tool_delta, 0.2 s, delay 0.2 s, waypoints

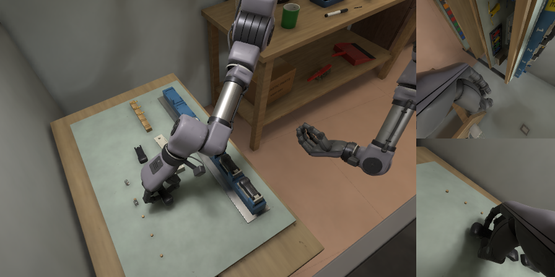R -160 671 334, 0 100 -1, -90 0 -44, 10, tips 15 28 108, 22 62 109, 5 44 70, -11 40 61, -27 37 56. L 275 666 553, -57 -40 71, 51 -86 -8, 10, tips 15 -34 124, 22 -59 125, 5 -59 125, -12 -60 122, -31 -61 110. Base. Camera 707, -4 78 62, 100 5 0

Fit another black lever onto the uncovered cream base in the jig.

R475471450500499446490t501508498i499492497m500500496r500500497l500501497 L500500500500500501499t500500500i500500499m500501499r500500500l499499500 B500500500
